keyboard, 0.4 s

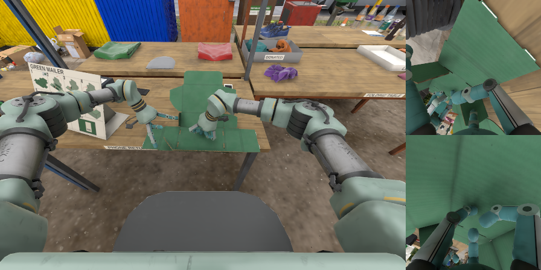R -9 561 484, -30 94 18, -21 12 -97, 10, tips 0 1 146, 16 10 108, -17 9 108. L -206 546 474, 40 91 -13, -83 42 37, 142, tips 0 -29 106, 93 -53 131, -92 -52 134. Base. Head 0 50. Camera 1379, 0 77 64, 100 0 0

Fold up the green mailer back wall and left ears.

R> d1 z9 L> a21 f16 w16 i1 j2
